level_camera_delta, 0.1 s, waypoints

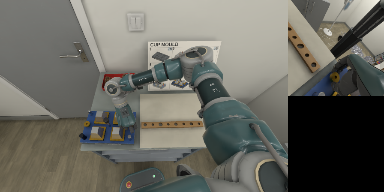R -65 585 230, 1 100 0, 39 0 -92, 21, tips 9 29 123, 24 63 125, 6 66 126, -10 41 63, -21 40 56. Base. Head -16 55. Camera 648, 0 82 57, 100 0 0

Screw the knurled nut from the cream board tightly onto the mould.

R498499499500556501483t511522493i498490496m499486494r500500497l500500497 B500500501 E500499
